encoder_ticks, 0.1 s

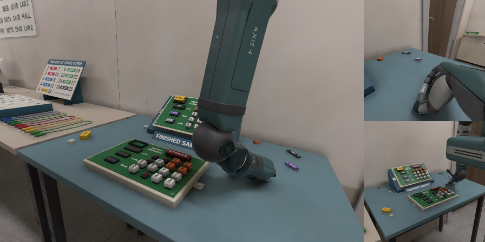R joints 26 87 102 -61 54, 526 -191 -1, 59 25 -77, 40 -92 1, 18, tips 17 23 106, 17 67 107, 6 43 74. Torso joints 842. Base. Camera 63 -249 272, 82 50 -29, 53 -85 5
2348,3039,3207,1351,2659,18,17,23,106,17,67,107,6,43,74,842,0,0,2048

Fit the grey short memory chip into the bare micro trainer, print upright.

2344,2977,3214,1509,2443,17,17,24,106,17,66,107,6,43,74,842,0,0,2048
